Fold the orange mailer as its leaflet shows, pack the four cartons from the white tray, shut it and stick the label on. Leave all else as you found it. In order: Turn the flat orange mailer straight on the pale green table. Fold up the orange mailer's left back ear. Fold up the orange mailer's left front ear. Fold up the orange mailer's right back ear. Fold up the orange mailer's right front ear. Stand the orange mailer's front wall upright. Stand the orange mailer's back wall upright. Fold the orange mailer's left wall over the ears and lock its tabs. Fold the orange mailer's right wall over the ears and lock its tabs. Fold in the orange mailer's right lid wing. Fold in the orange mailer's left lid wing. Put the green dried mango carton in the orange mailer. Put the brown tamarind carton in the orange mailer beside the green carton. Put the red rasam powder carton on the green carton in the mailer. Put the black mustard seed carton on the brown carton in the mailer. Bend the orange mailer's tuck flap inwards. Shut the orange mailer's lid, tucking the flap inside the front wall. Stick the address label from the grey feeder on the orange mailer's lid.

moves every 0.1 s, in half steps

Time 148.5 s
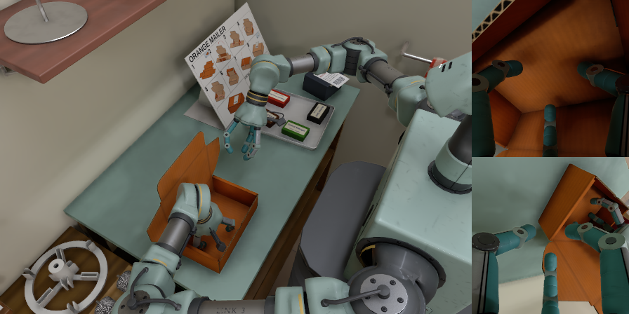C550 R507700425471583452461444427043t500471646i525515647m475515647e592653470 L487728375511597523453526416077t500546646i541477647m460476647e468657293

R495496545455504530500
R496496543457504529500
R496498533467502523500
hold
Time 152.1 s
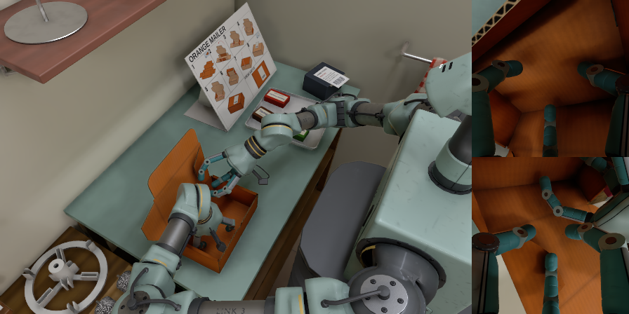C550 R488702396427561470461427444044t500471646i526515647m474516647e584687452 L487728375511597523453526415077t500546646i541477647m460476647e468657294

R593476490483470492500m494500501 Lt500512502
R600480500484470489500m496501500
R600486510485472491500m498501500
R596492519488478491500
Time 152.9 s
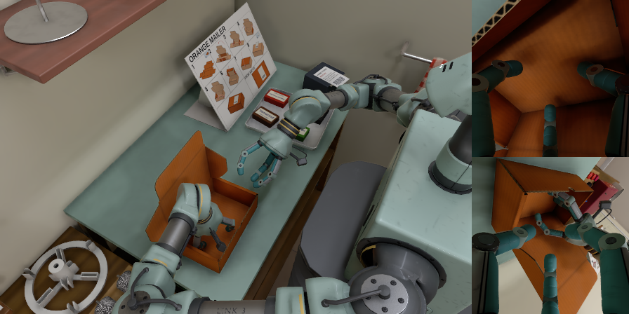C550 R516699399441561448468423445044t500471646i526515647m473515647e609678462 L487728375511597523453526415077t500546646i541477647m460476647e468657293

hold
hold
hold
hold
L506484499510500494500
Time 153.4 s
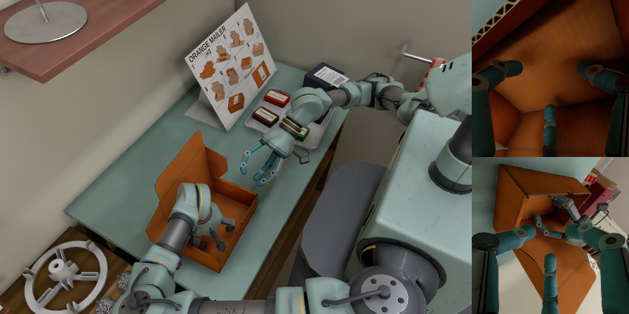C550 R517699400442561447468423445044t500471646i526515647m474515647e611677463 L487728375511597523453526415077t500545646i541477647m460476647e468657293

L509442504511498491500
L512398509513498490500
L513368511t500502500e485434491
L516390507507498496500t500493499
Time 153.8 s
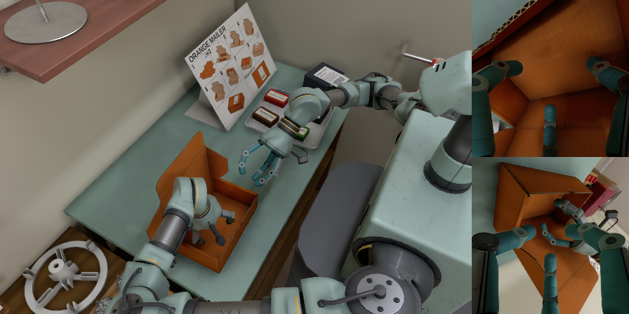C550 R516699400442562447468423445044t500471646i526515647m474515647e611677463 L487717376514595528455531416084t500557648i541477647m460476647e466652291

Lt500491499
Lt500493499
hold
hold
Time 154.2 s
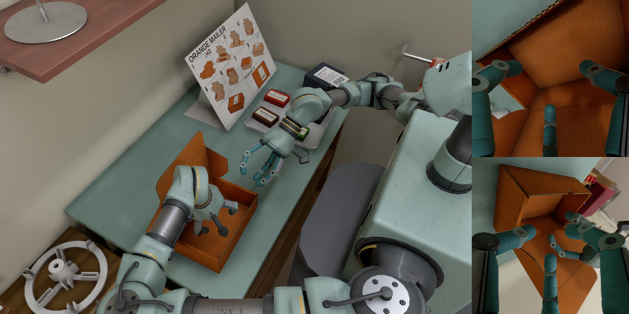C550 R516699400442562447468423445044t500471646i526515647m474515647e611677463 L489709377515595529456532416079t500548647i541477647m460476647e465648291

Lt500499500
R502498496
hold
L503496498
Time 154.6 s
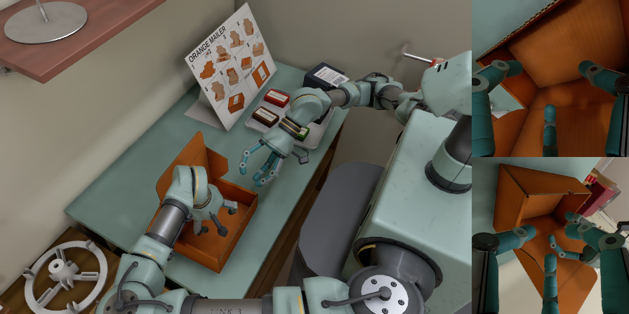C550 R516699399442562447468423445044t500471646i526515647m474515647e611677463 L489709377515595529456533416078t500547647i541477647m460476647e465648291

L502496496
L502496496
L502496496
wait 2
R480500479510494489500 L498460489498500501500t500492500i493504500m506504500
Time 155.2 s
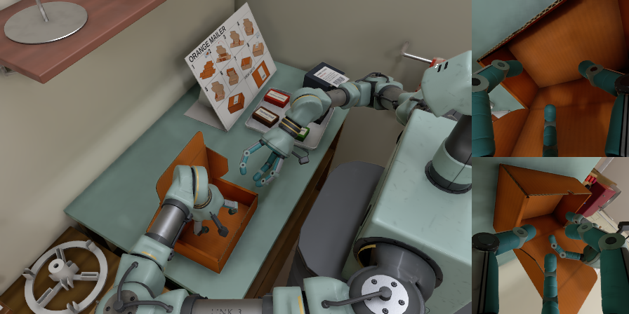C550 R516699399442562447468423445044t500471646i526515647m474515647e611677463 L489709377515595529456532416078t500547647i541477647m460476647e465647291

R457500461520490479500 L492430475495498503500t500488500i490506500m510506500
R437500442528486469500 L476432442485498507500t500488500i489506500m510506500
R429500433532484464500e302460478 L459460410477498512500t500489500i490506500m510506500
R427502430534484463500 L448488384467500515500t500494498i493504498m507504498
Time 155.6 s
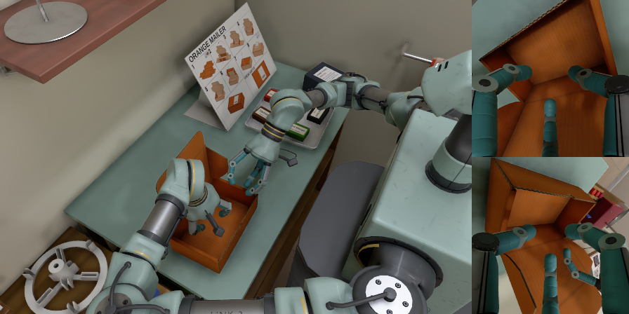C550 R508700392456576452462436434044t500471646i526515647m474515647e591676461 L485701368511597522456524414050t500532647i529484647m471483647e464640288

R427502430535484462500 L441502372465500516500t500497500i498501500m502501500
R428504432535484462500 L436504373473500514500t500496499i495503499m505503499
R430514435534484463500 L437504381486500508500t500488497i486508495m514508495
R438548449529488471500 L442502404508498498500t500498499i497502499m503502499
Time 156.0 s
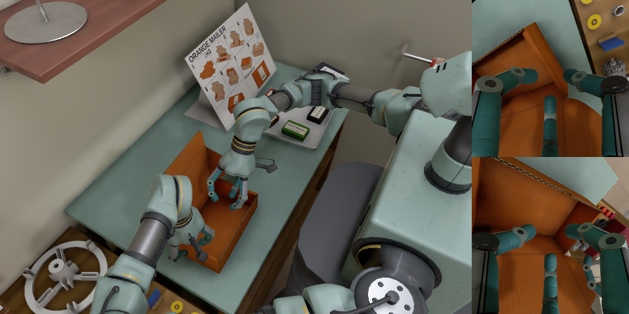C550 R497702382477590463457457421044t500471646i526515647m474515647e562666453 L475702349504599510454510412031t500524645i520489644m480488644e465634276

R450586465520490479500 L448498431526498489500t500503501i503498501m497499501
R466614483512494488500 L456496452537498484500m493496503e533524386
R479622496 L461492467543498483500
R490606504 L464490475545498482500i502499501
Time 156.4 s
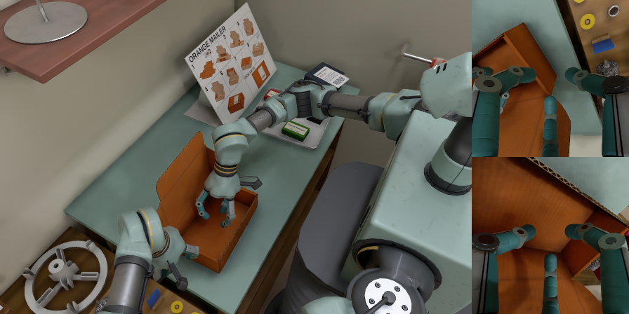C550 R491718379485594469457466417044t500471646i526515647m474515647e553668444 L468701342512595527457530415043t500530646i525485646m475485646e470637258

R494584506 L465492477547498481500
R498558504 L465492477549498480500
R499540503 L464494475549496480500
R503528501 L464492475549496480500
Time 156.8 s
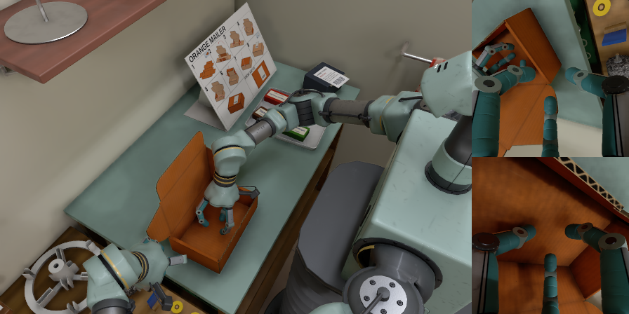C550 R491728380485594469457466416044t500471646i526515647m474515647e554674442 L463700339522584550463555425044t500530646i526485646m474485646e476642246

R503522501 L464492475547496481500
R504522502 L463492478547496481500
R503526501t500497502 L465494481545498482500
R502524499 L473496486534498486500
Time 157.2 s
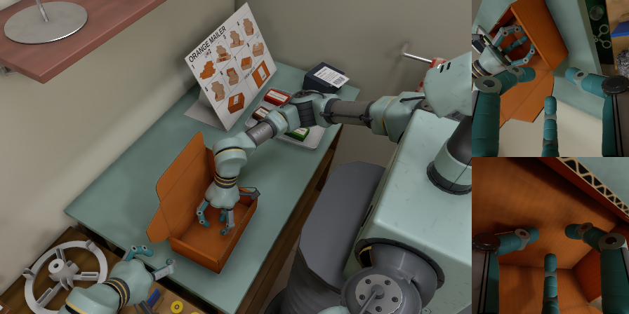C550 R491730380484594470457466416040t500476644i526515647m474515647e555675442 L458699336529567568470574440044t500530646i526485646m474485646e480646240

Rt500493504
Rt500490505
Rt500488505 L497498499504500500500
Rt500486506
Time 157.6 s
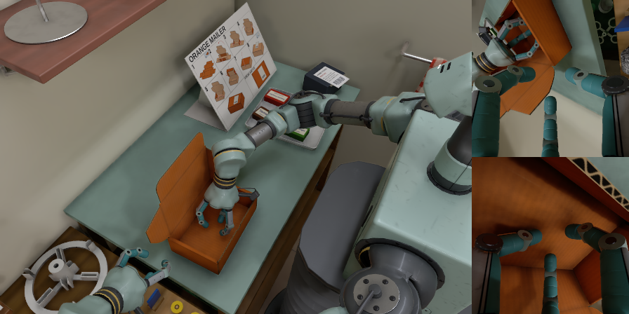C550 R490730380484594470457466416037t500480643i526515647m474515647e555675441 L456699336530562573472579445044t500530646i526485646m474485646e481649239

Rt500482507
Rt500480507
Rt500478507
Rt500476507
R507520500t500474507
R507522500t500472507
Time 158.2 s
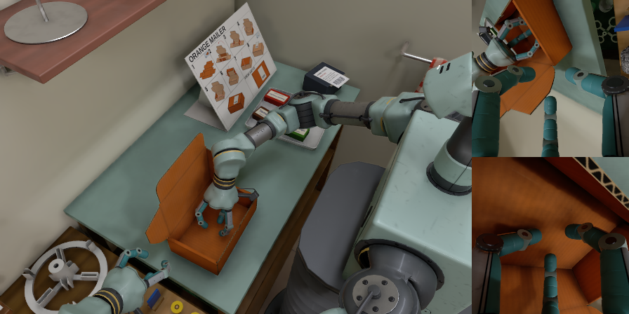C550 R490730379484594470458466416038t500479644i526515647m474515647e554676441 L456699336530561573472579445044t500530646i526485646m474485646e481649239

R507526500t500470507
R508526502t500469507
Rt500468507
Rt500467507
Rt500466506
Rt500465506
Rt500464506
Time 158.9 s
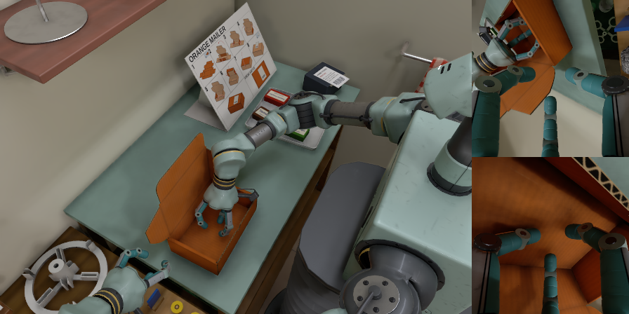C550 R490730379484594470458466416039t500477643i526515647m474515647e554676441 L456699335530561573472579445044t500530646i526485646m474485646e481649239

R509526504499502498500 L493498511499502498500
Rt500464506 L467500534498506497500
Rt500464506 L454502559497512495500
Rt500464506 L465502580497512495500
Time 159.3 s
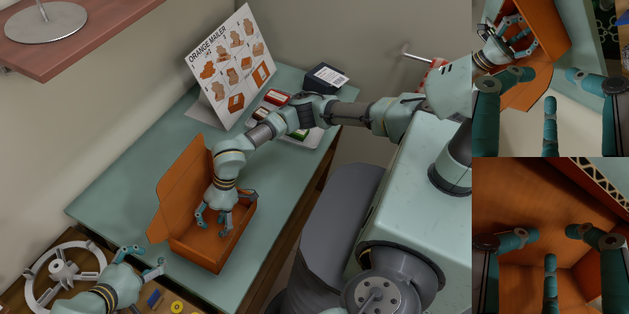C550 R490730379483594470458466416040t500476643i526515647m474515647e554676441 L453699339533561572472579445044t500530646i526485646m474485646e478650244

Rt500463506 L496498578497510495500
L537494545499504498500
Rt500462506 L565490510499496503500
L576492491501492506500
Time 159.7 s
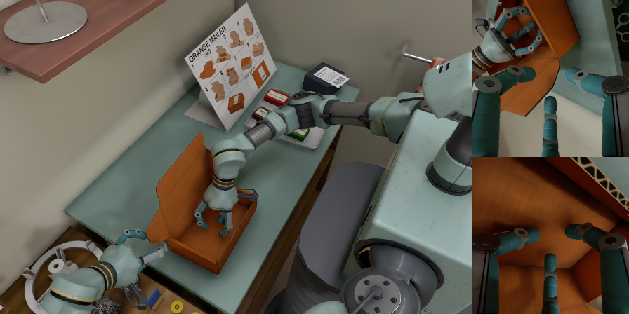C550 R490730379484594470458466416040t500476643i526515647m474515647e554676441 L454699347536562570471579446044t500530646i526485646m474485646e475651251

L575496492502488508500
Rt500462506 L573500505504484510500
L571502517505480511500
L574504530504478514500m502499500
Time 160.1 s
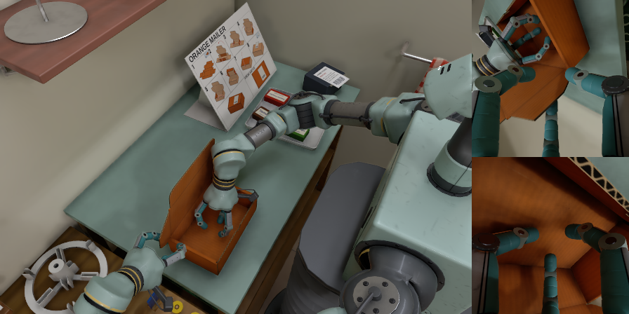C550 R490730379483594470458466416041t500475644i526515647m474515647e554675441 L465699347527562573471578444045t500530646i526485646m471486647e480650242

L573504540505476516500
Rt500462506 L568504550505476516500m505498500
L560506557505476516500
L548506567503476517500m505496500
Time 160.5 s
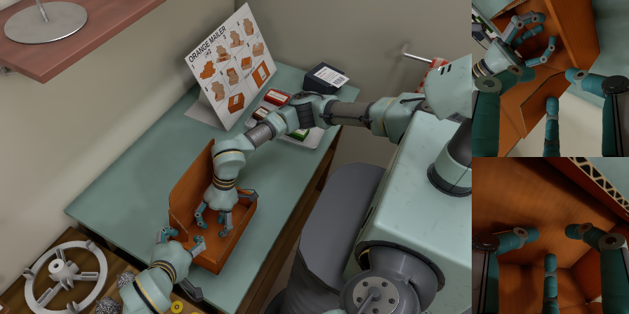C550 R489729379483594470458466416041t500475644i526515647m474515647e554675441 L474700352512563577472577442044t500530646i526485646m472488646e481650240

L537510576503476517500m505495500
L522510583503474520500m504495500e486576562
Rt500462505 L505512586501472521500e495606573
L488510580501468521500e506618579
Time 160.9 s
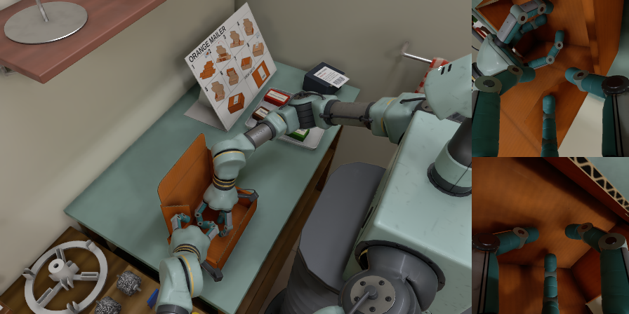C550 R490729379483594470458466416041t500475644i526515647m474515647e554676441 L478702363497562578473575439042t500530646i526485646m478484646e479659248

L473508571500468519500m499498501e512610577
L464506557499470517500m498499501e511586568
L463504543498478513500m497499501e509560553
L468502531498486508500e505538539
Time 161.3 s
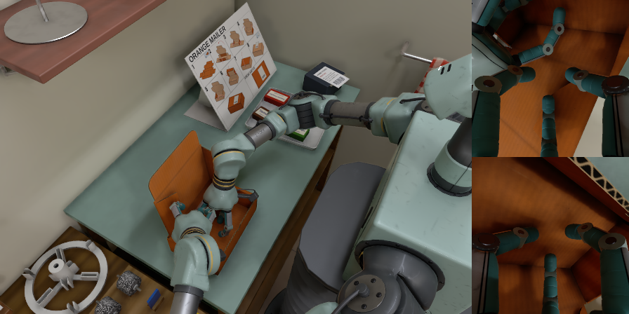C550 R489729379483594470458466416041t500475644i526515647m474515647e554676441 L473703372479561576475572435042t500530646i526485646m478484646e480674258

Rt500461505 L476500519m496499501e506526525
L494498506498500501500m495499501e510522508
L522496486500508496500e521524485
L547488469501516490500m494499501e529522463
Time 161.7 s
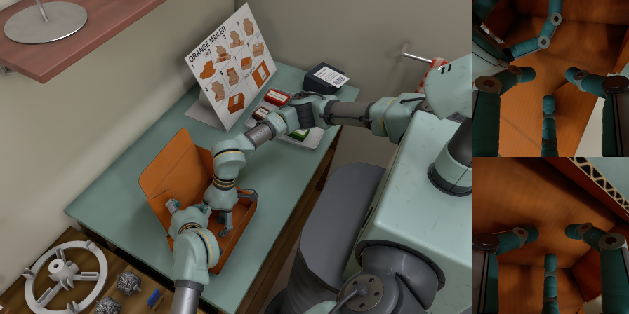C550 R489729379483594470458466416041t500475644i526515647m474515647e554676441 L471703374477561576476572434042t500530646i526485646m477484646e482678261

L560480452502522485500m494500501e534514444
L561474439503526482500m495500501
L560476426503530482500m496500501
L555482410502530480500
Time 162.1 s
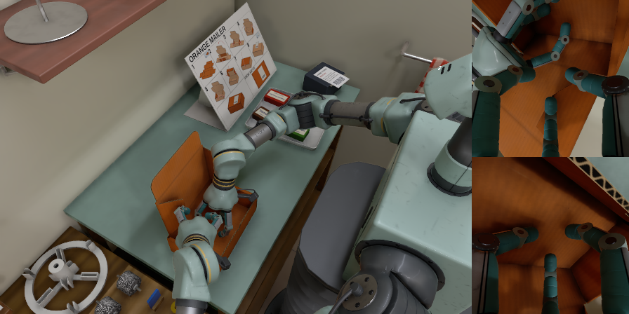C550 R489729379483594470458466416041t500475644i526515647m474515647e554676441 L480701365492562578474574438045t500530646i526485647m472485647e486678251

L547488389500530481500
L533488381497532480500m501500500
L504484392495536477500m503500499
L476478414493538474500
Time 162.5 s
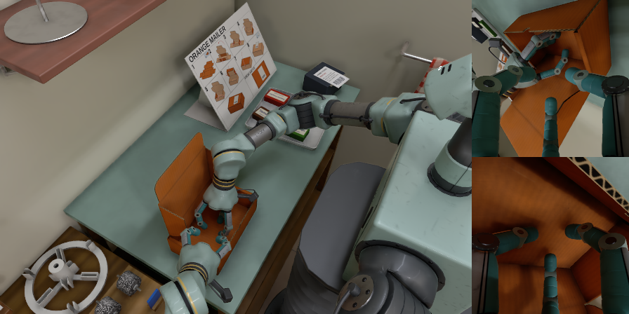C550 R489729379483594470458466416041t500474644i526515647m474515647e554676441 L486699348511563577472576442045t500530646i526485647m472485647e491666234

L454472439494542471500
Rt500462505 L450470460495540473500
L466474479
hold
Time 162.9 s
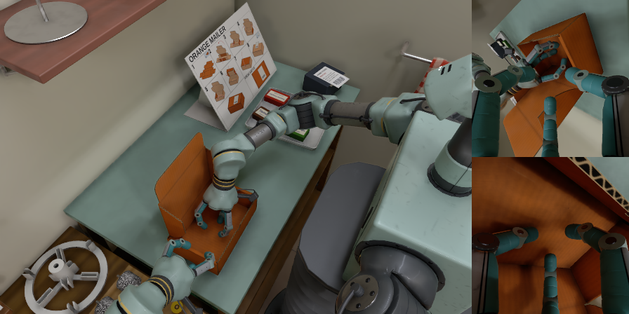C550 R489729379483594470458466416041t500475644i526515647m474515647e554676441 L480696339534562570471578445044t500530646i526485647m474485646e488660234

hold
L501496502
L501498502500502500500
hold
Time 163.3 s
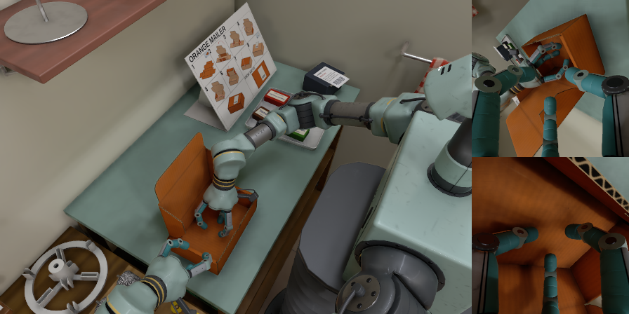C550 R489729379483594470458466416041t500474644i526515647m474515647e554676441 L479695339537561570471579446044t500530646i526485647m474485646e488660235

Rt500463505
hold
R511512507
R511470507
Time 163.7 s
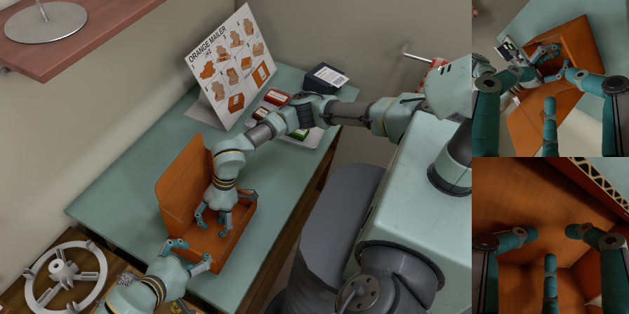C550 R490729379484594470458466416042t500473644i526515647m474515647e554676441 L479695339537561569471579446044t500530646i526485647m474485646e488660235

R512424509
R516384511t500468504
R530370515500500500500t500490501
R565386526503500498500t500522499
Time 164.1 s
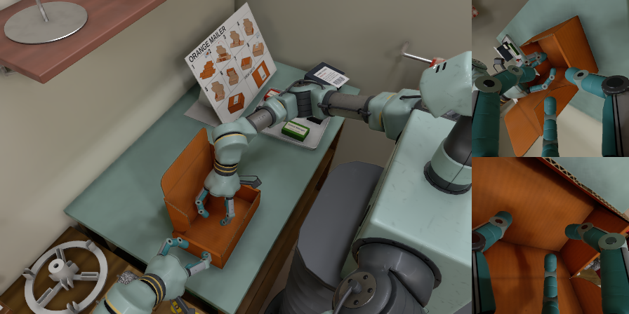C550 R492714381484594470457466416064t500441650i526515647m474515647e553668445 L479695339538561569471579446044t500530646i526485647m474485646e488660235

R599420540507502496500t500529498
R623452559509502495500t500525497
R626474576509502495500
R618486594510502494500
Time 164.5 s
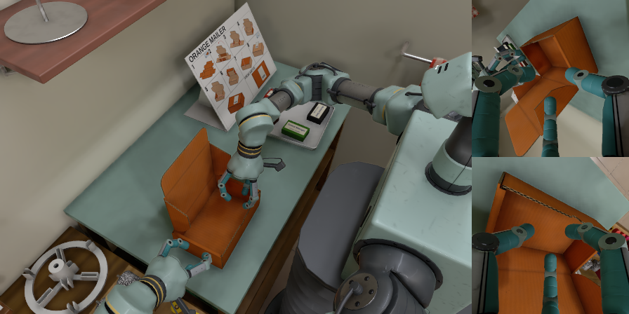C550 R509706389486596474455471416045t500469647i526515647m474515647e562662455 L479695339537561569471579446044t500530646i526485647m474485646e488660235

R604492610512504493500
R595498620511504491500e611460566
R584500627511504491500
R578506633512504493500
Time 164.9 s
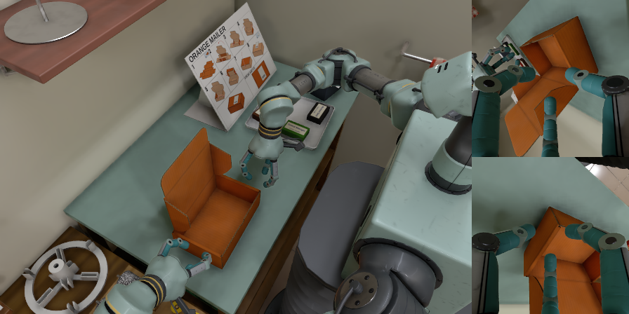C550 R523706408489597480452477415044t500470647i526515647m474515647e579657465 L479695339537561569471579446044t500530646i526485647m474485646e488660235

R575508635512504493500
R572510637514504492500
R570510638514504492500
R568512639514504492500
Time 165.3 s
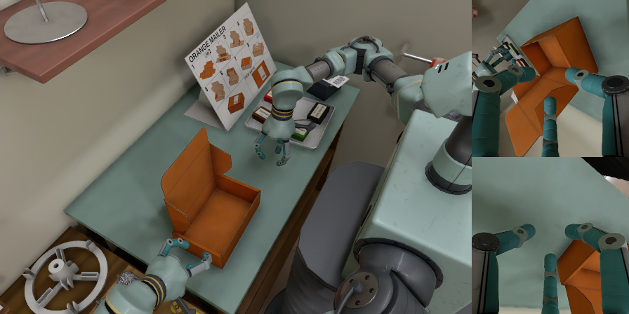C550 R534708429493599487450485415044t500470647i526515647m474515647e596651472 L479695339537561569471579446044t500530646i526485647m474485646e488660235

R568512639512502493500
R568512639512502493500
R568512639512504493500
R570512638515504493500
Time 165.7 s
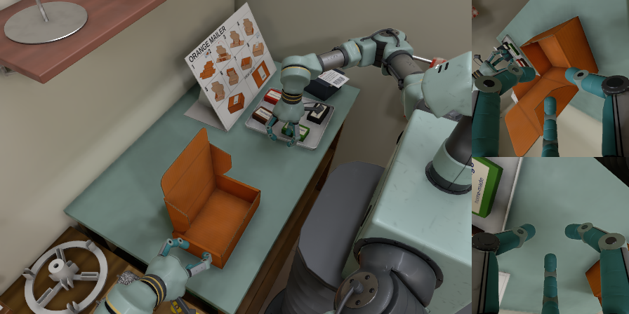C550 R544710450496600493448492415044t500470647i526515647m474515647e612647473 L479695339537561569471579446044t500530646i526485647m474485646e488660235

R567518633513504494500
R562534621513504494500
R550544598510502494500
R534536564507502496500
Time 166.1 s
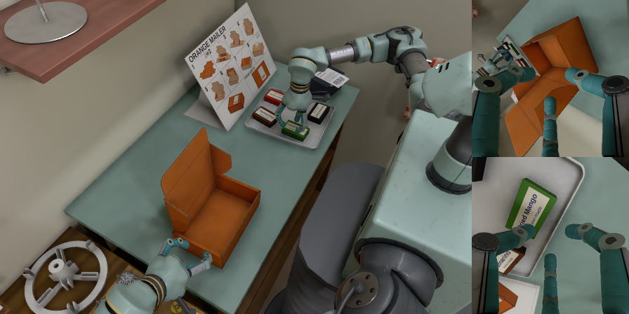C550 R553715468499600499447499415044t500470647i526515647m474515647e622645473 L479695339537562569471579446044t500530646i526485647m474485646e488660235

hold
R507506512
hold
hold
L502498499
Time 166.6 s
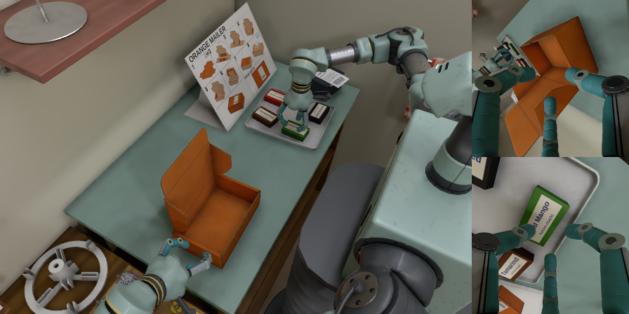C550 R554717471500600500446500416044t500470647i526515647m474515647e623645473 L479695339537562569471579446044t500530646i526485647m474485646e488660235

hold
hold
R502498499
hold
R504496500
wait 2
R502498499
hold
Rt500496500i503501500m497502500
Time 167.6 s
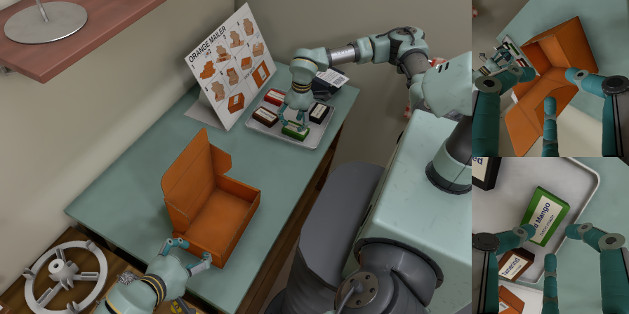C550 R554717471500600500446500416044t500470647i526515647m474515647e624645473 L479695339537562569471579446044t500530646i526485647m474485646e488660235

Rt500493501i503502500
Rm497502500
Rt500493501i503502500m496502500
Rt500493501i503502500
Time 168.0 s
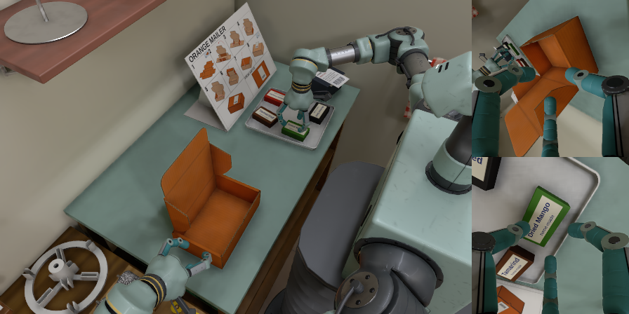C550 R554717471500600500446500416056t500462648i529517647m470518647e624645473 L479695339537562569471579446044t500530646i526485647m474485646e488660235

Rt500493501i503502500m496502500
Rt500493500i503502500m496502500
Rt500493500i503502500
Rt500494500i503502500m496502500
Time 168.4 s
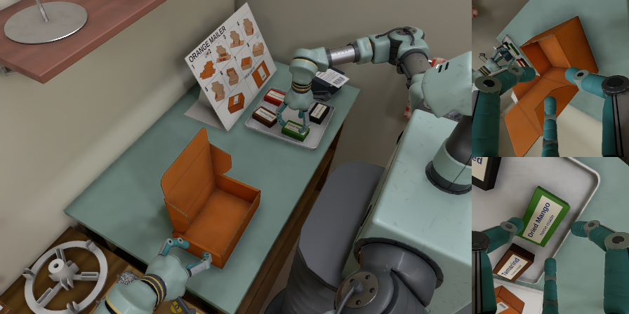C550 R554717471500600500446500416067t500453648i533519647m466520647e624645473 L479695339537562569471579446044t500530646i526485647m474485646e488660235

Rt500494500i503502500m497502500
Rt500494500i503502500
Rt500495499i503502500
Rt500496499i503501500
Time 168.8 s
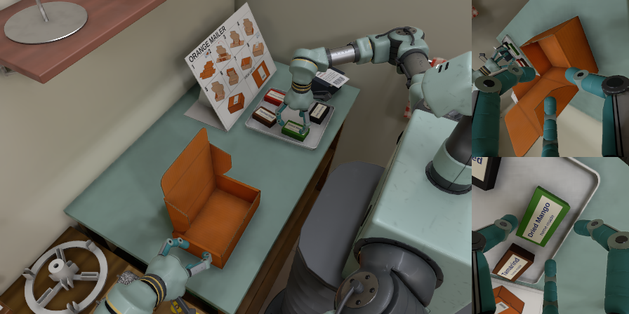C550 R554717471500600500446500416076t500446648i536521647m463521647e624645473 L479695339537562569471579446044t500530646i526485647m474485646e488660235

Rt500496499
Rt500495499
Rt500495499
R502520499
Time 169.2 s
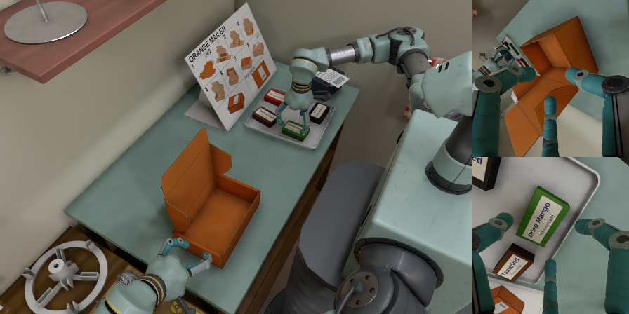C550 R554717471500600500446500416080t500441647i537521647m463521647e624645473 L479695339537562569471579446044t500530646i526485647m474485646e488660235

R500548500500498500500
R499564498e483522499
R502562499
R501544497
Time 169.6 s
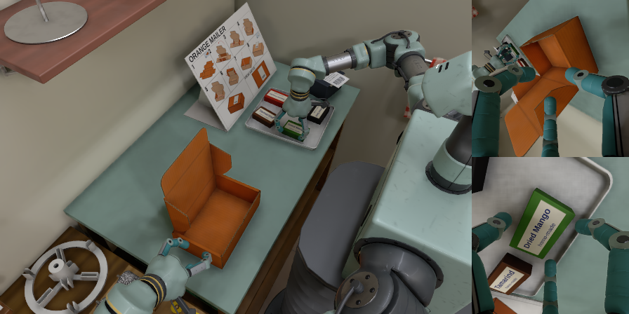C550 R554726471500600500447500415081t500440647i537521647m463521647e622648473 L479695339537562569471579446044t500530646i526485647m474485646e488660235

hold
hold
R502500499
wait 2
Rt500508500i497499500m502499500
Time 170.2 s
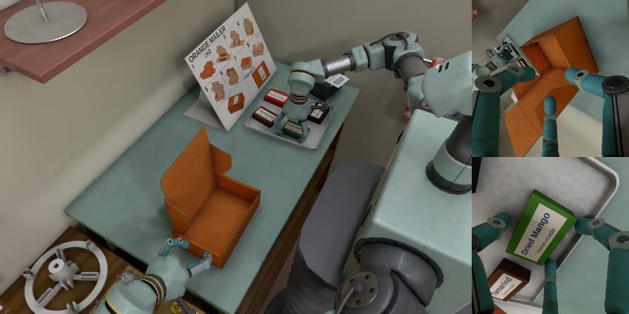C550 R554728471500600500447500415081t500440647i537521647m463521647e622649472 L479695339537562569471579446044t500530646i526485647m474485646e488660235

Ri498499501m502499501
Rt500508500
Rt500506500i498499501m502499501
Ri498499501m502499501
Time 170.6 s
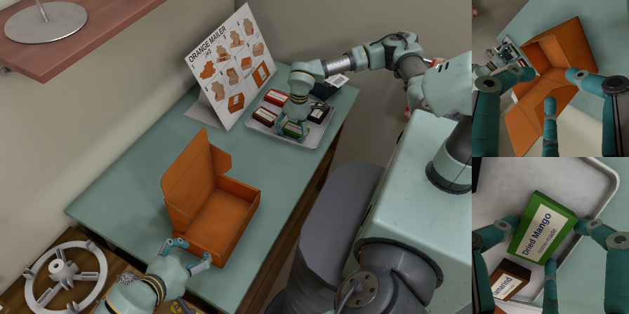C550 R554728471500600500447500415072t500449647i535520648m465520647e622649472 L479695339537562569471579446044t500530646i526485647m474485646e488660235

Rm502499501
Ri498499501m502499501
Rt500502500
Rt500503500m502498501
Rt500504500i498498501
Rt500504499m501497501
Rt500504499
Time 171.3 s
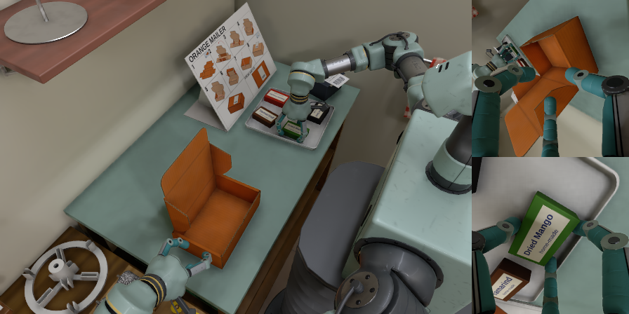C550 R554728471500600500447500415067t500451647i533520650m467519650e622649472 L479695339537562569471579446044t500530646i526485647m474485646e488660235

Ri499497501m501497501
hold
R502492499t500503500m501496501
R501454497i500496501
R498414489
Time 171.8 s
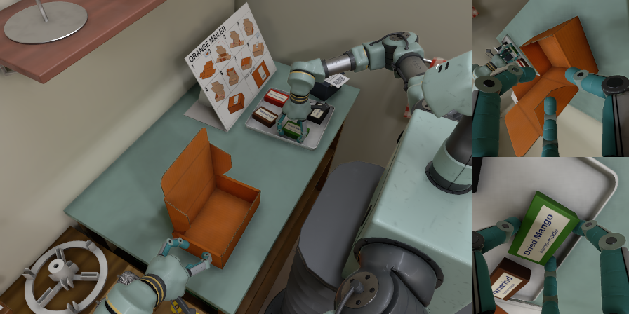C550 R554727471500600500447500415067t500451646i533519651m467519651e622648472 L479695339537562569471579446044t500530646i526485647m474485646e488660235

R483398461
R469408425500498500500
R453434393
R445456375500496500500
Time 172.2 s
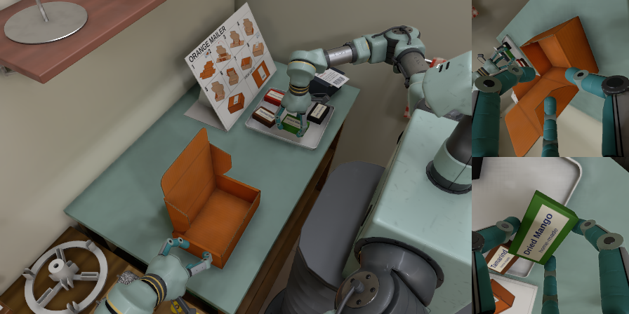C550 R550714463500600500447500415067t500451647i533518652m467518651e619645473 L479695339537562569471579446044t500530646i526485647m474485646e488660235

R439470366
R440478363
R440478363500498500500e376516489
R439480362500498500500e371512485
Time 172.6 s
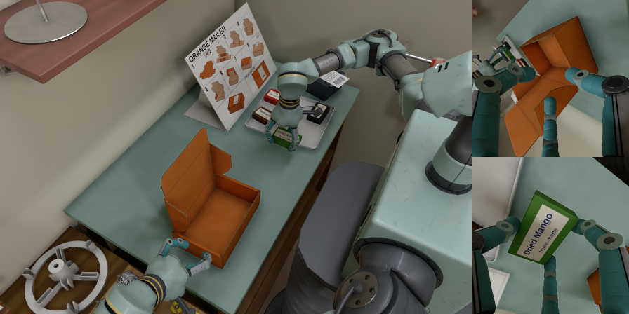C550 R541710443500600500449500414067t500451647i533518652m467518651e604648473 L479695339537562569471579446044t500530646i526485647m474485646e488660235

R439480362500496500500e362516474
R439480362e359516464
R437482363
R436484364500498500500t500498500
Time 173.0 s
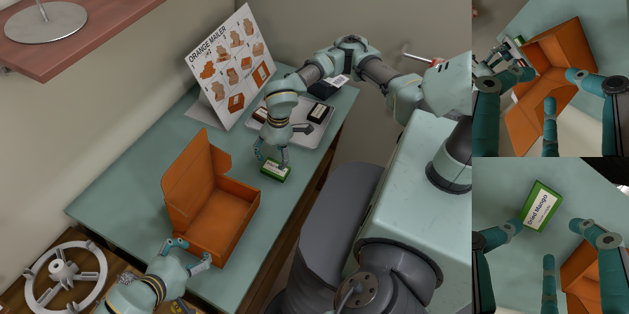C550 R531707422500600500450500413063t500454646i533516652m468516651e583650469 L479695339537562569471579446044t500530646i526485647m474485646e488660235

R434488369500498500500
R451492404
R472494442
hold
